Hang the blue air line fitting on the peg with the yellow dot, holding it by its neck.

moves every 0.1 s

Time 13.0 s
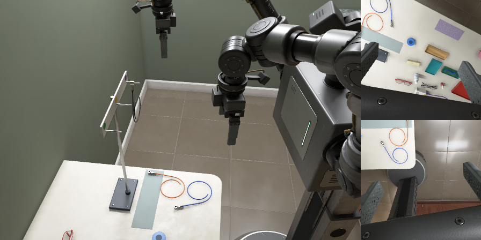C541 R485645512500600500492500600110e546581532 L530650414500600500509500400110e578568365

L500500500500500500478
L499502501500498500500
L497506501500496499500e490504500
L493511503499492499500e480508500
L489517504499488499500e474510503
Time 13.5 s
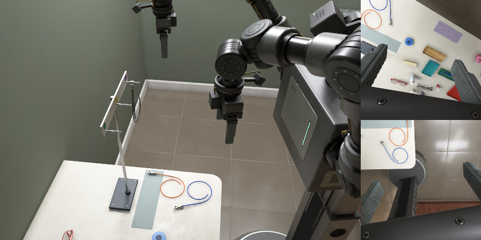C541 R485645512500600500492500600110e545581532 L528654415501600499517499401088e574570365

L487522506499484498500
L486526507499482498500
L486527508499481498500
L486527508499481498500
L486528507499481498500
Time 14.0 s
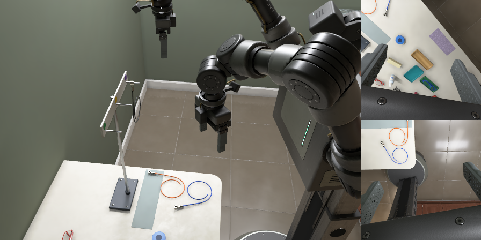C541 R485646513500600500492500600110e545581533 L521667419506600498548496413088e559576369

L487529507498481498500
L487529507498481499500
L488529508499481499500
L488529508499481499500
L489530508499480499500
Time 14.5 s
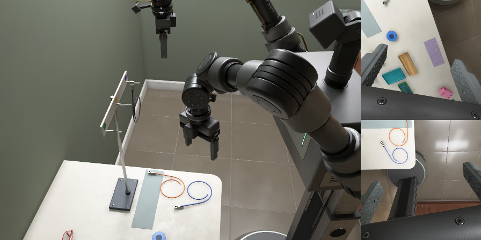C541 R485646513500600500492500600110e545581532 L514683423509600498575492435088e545587374

L490530508499480500500
L490530507499481500500
L490529507499481500500
L491529508499481499500
L492530508499481499500
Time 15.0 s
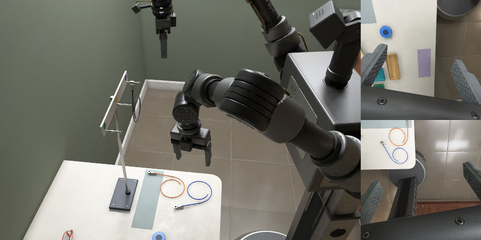C541 R485645513500600500492500600110e545581532 L509699427511599500593489465088e534599378

L492530508499481500500
L492530508498480500500e486522509
L493530507498481500500
L493530508499481500500
L494529508499481500500
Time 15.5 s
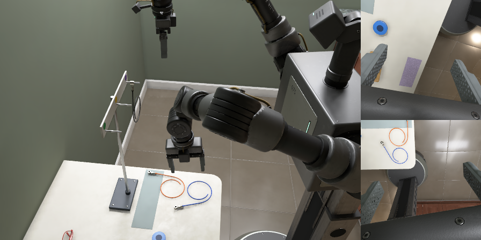C541 R485645513500600500492500600110e545581532 L505715432512599501599488500088e526612382

L494529507499480501500
L494529507499480501500
L495529507499481501500
L495529507499481500500
L496528507499481500500
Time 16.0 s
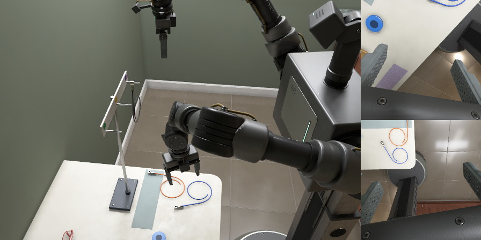C541 R485645513500600500492500600110e545581532 L502730435511599503593488536088e520626385

L496528507498481501500
L496528506498481501500
L496528506499481501500
L496527506499480501500
L496526506499481501500
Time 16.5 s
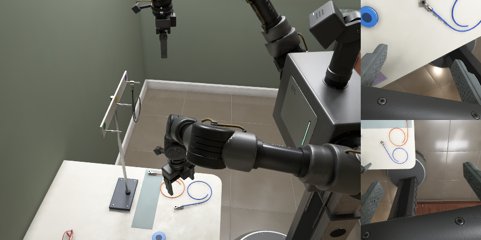C541 R485646513500600500492500600110e545581532 L500745439509600504574491566088e517640388

L496525505499481501500
L496525505499480501500
L496524505499480501500
L496523505499481502500
L496522504498481502500
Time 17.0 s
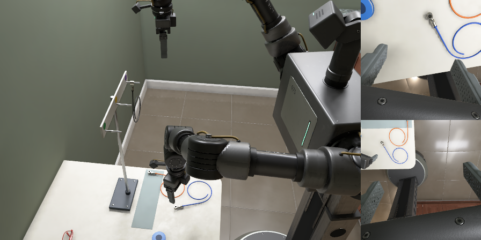C541 R485646513500600500492500600110e545581532 L498757441506600504547494588088e516653391

L495522504498481502500
L495522504499481502500
L496521504499481502500
L498520504498481501500
L499520505498480501500
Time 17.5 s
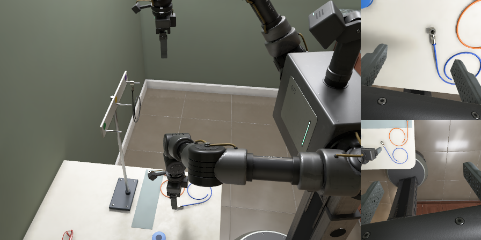C541 R485646512500600500492500600110e545581532 L496769443503600502514497599088e517665395

L499518505498482502500e504516510
L500516505498484502500e504513511
L501512504498488501500
L501508502499491501500
L501505501500495501500
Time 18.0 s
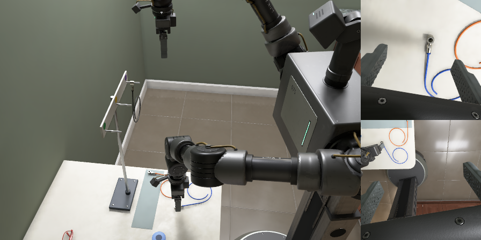C541 R485646513500600500492500600110e545581532 L496775445500600500490500599088e518672400

hold
L500500500500500500500
hold
L500500500500500500460
L501502502500499500460
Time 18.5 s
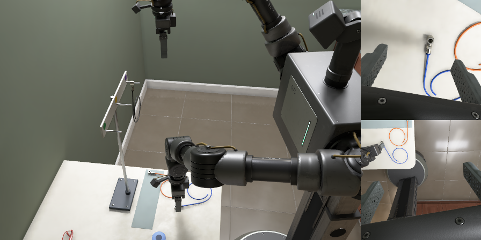C541 R485646513500600500492500600110e545581532 L496776446500600500489500599088e518672400

L504505505500497500460
L506513509500495500460
L508521512500493500462
L507528511500493500500e510529515
L505530507500493500500e511531512
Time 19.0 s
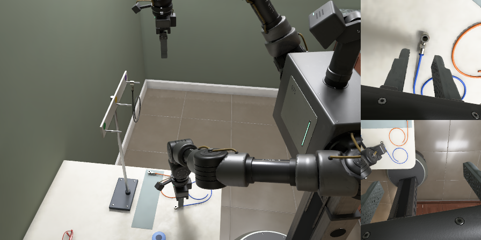C541 R485646513500600500492500600110e545581532 L499786450500600500479500598030e522680405

L503527503
L501519501
L500511500
L500505500
hold
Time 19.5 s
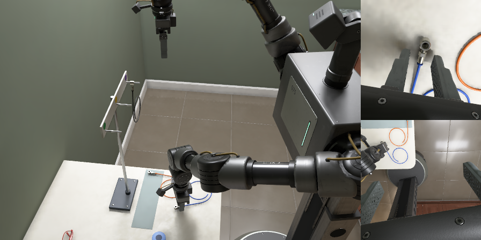C541 R485645512500600500492500600110e545581532 L499793451500600500476500597030e525688408

hold
hold
L500501500500499500500
L500502500
L501504501e503507501
L501504501e504509501
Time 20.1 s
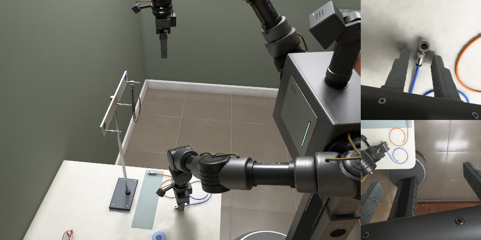C541 R485646513500600500492500600110e545581532 L499794451500600500476500597030e526689408

L501504500e503507501
L500504500e503506501
Le502506501
hold
hold
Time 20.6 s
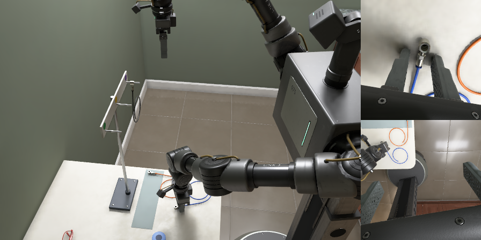C541 R485646513500600500492500600110e545581532 L500796451500600500476500597030e527692409

L500500500500500500470
hold
hold
hold
hold
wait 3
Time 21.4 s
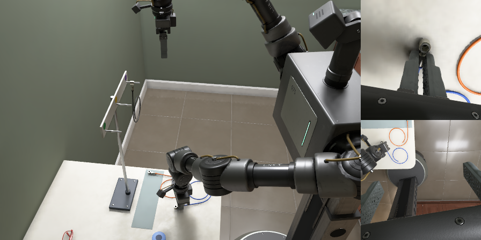C541 R485646513500600500492500600110e545581532 L500796451500600500476500597008e527692409

L500492500
L500482500
L500469500500501501500
L500461500501502502500
L497457500503506506500
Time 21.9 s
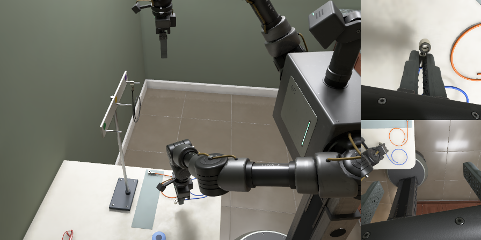C541 R484646513500600500492500600110e545581532 L499784451498600501477499597008e522685403

L495456501506510510500
L494457501507512513500
L492458500508511514500
L491460499508511514500
L490461499507511515500
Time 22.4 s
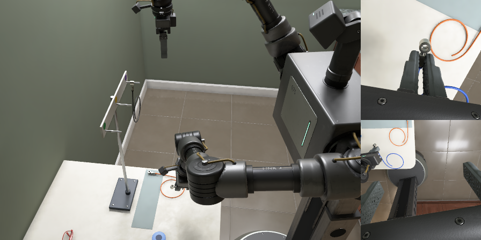C541 R485646512500600500492500600110e545581532 L496762452477596515498484599008e516670386

L490461499507510515500e496475471
L491461498507509516500e497476471
L492463498507509516500e500480473
L492463498507509517500
L493464498506508517500
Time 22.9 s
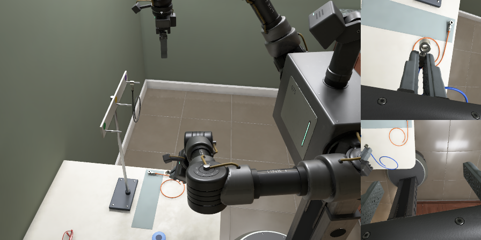C541 R485645513500600500492500600110e545581532 L491742451455583532521475595008e515659371

L494465498505507518500
L495465499505506518500
L495464500504506519500
L496464500503505520500
L498463500503503520500e502493489
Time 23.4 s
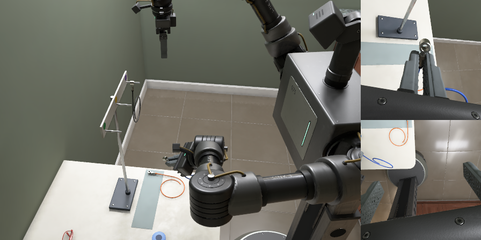C541 R485646513500600500492500600110e545581532 L488723450435561544540478589008e517655361

L499462501502502520500
L499460503501501520500
L500459504500499520500
L501460506499498519500
L501465508499498516500e498540511
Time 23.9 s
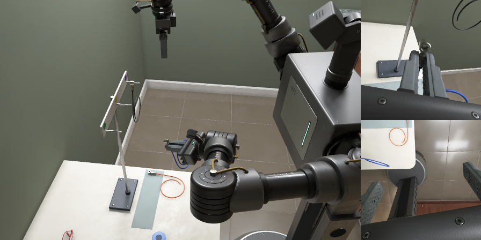C541 R485645512500600500492500600110e546581532 L488702451418535545546492589008e517651362

L499471508499497514500e504581505
L496475502499495512500e508583504
L496470503499494514500e510562514
L496461507497493516500e508540524
L493456512495490516500e503524532
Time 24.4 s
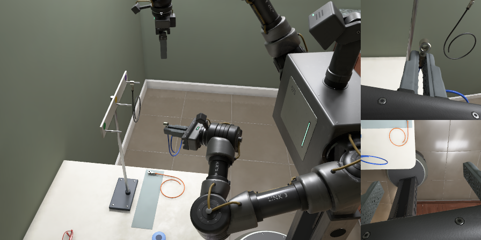C541 R484646512500600500492500600110e545581532 L487685454409514538539506592008e520684368

L490454515493488514500
L487463514493487511500
L485475511493487508500
L486486507494489505500
L490494503496492502500
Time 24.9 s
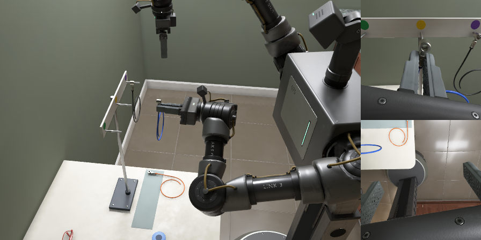C541 R484646513500600500492500600110e545581532 L479669461401500515514523596008e519684387

L495498501498495501500
hold
hold
L500500500
hold
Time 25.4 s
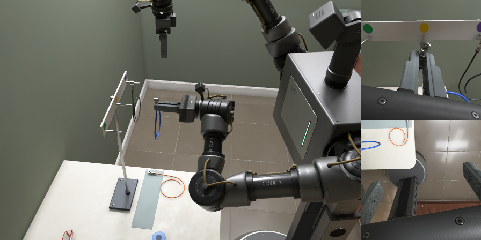C541 R485646513500600500492500600110e545581532 L478668461401500512511525596008e519683388

L498502500
L495505501
L489509503
L484513504
L480514504
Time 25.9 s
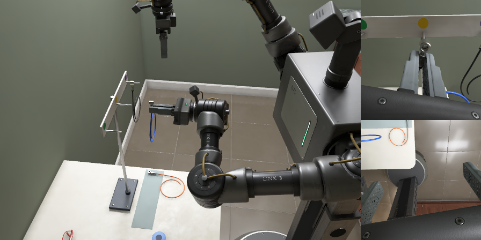C541 R485645513500600500492500600110e545581532 L473673462401499512511525596008e518677387

L478514503500501499500
L480509503
L485504502
L492501501
L497500500
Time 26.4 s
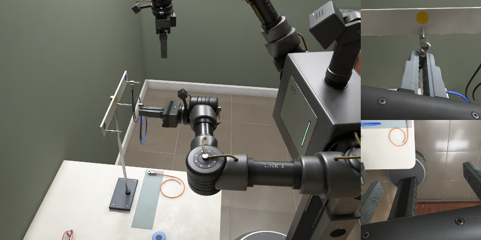C541 R485646513500600500492500600110e545581532 L465676463401500513512525596008e516663388

hold
hold
hold
L499500500
L497500500
L495499500
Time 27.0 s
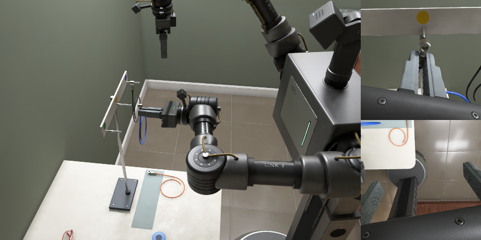C541 R485646513500600500492500600110e545581532 L464676463401500513512524596008e515662388

L494500499501500500500
L495500499
L495500500
L495500501500500500500
L494499500
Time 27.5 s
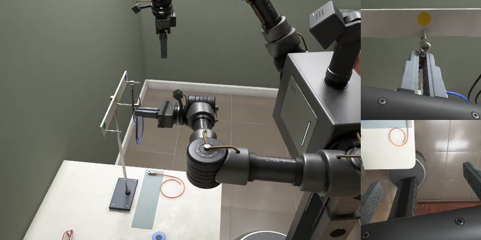C541 R485646512500600500492500600110e545581532 L461676463401500512512523596008e515656389

L494499500
L495500500
L495500501
L495500501
L495499501
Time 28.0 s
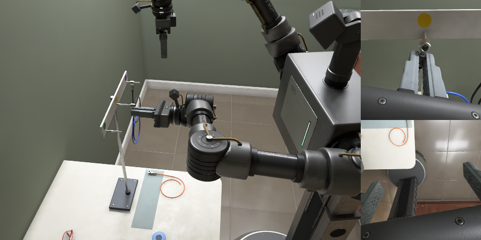C541 R485646513500600500492500600110e545581532 L458676464401500512512524596008e516651391

L495500500
L494500500
L494499500
L495500501
L495500501
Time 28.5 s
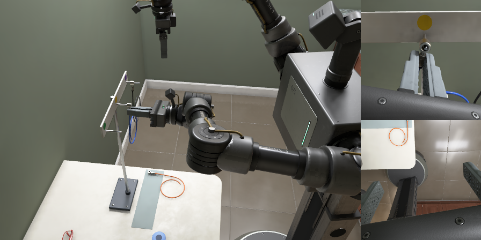C541 R485646513500600500492500600110e545581532 L455676464401500513512524596008e516647392

L495500500
L495500500
L495500501
L495499501
L495500501
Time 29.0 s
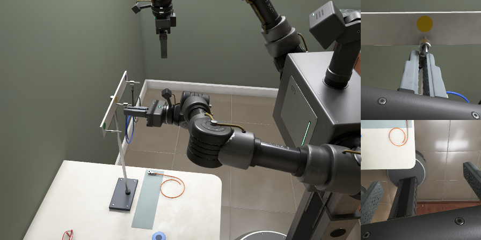C541 R485646513500600500492500600110e545581532 L453676464401500512512524596008e517643394

L495500500
L496500500
hold
hold
L500500499500500500523
hold
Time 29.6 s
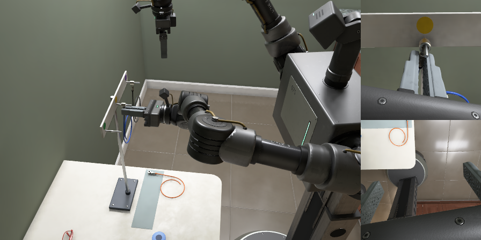C541 R485646513500600500492500600110e545581532 L451676465401500513512524596008e517641395

L500500500
hold
hold
L504500499
L510500499
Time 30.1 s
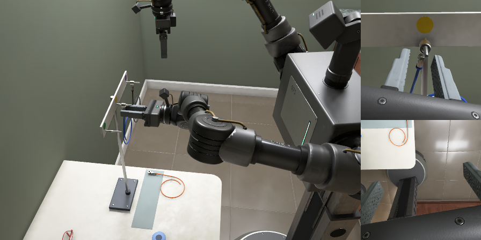C541 R485646513500600500492500600110e545581532 L451676465401500513512524596031e517642395

L519500498
L527501497
L532500496
L533500496
L528500496
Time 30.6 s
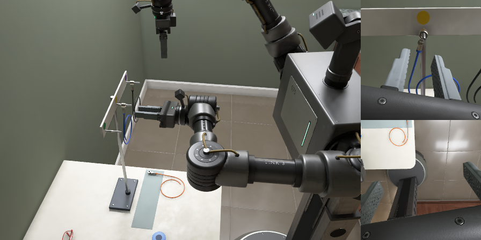C541 R485646513500600500492500600110e545581532 L465676463401501513513524596031e515662388

L521500497
L512499498
hold
hold
hold
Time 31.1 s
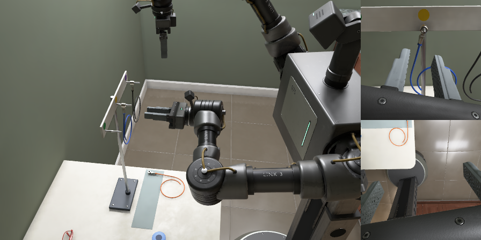C541 R485646513500600500492500600110e545581532 L471676462401500513512524596031e517672387

hold
L501500500
hold
hold
hold
hold
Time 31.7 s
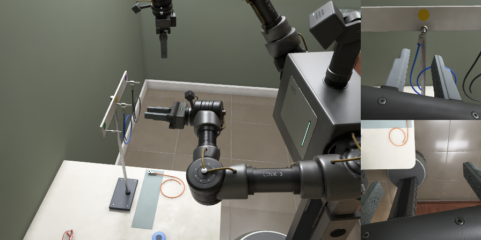C541 R485646513500600500492500600110e545581532 L471676462401500513512524596031e517673387

hold
hold
hold
hold
